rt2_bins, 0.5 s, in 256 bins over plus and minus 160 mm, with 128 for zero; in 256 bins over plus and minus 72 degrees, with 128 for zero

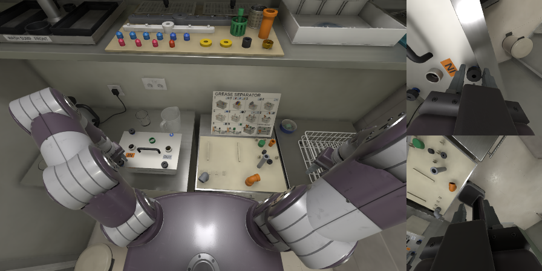R 218 -396 357, 0 0 -100, -70 -71 0, 42. L 321 419 182, 1 0 -100, -82 57 0, 41. Base. Camera 12 2 902, 56 2 -83, 3 -100 0

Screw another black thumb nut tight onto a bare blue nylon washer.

0 128 128 128 128 128 128 141 128 128 129 127 128 226 144 128 128 128
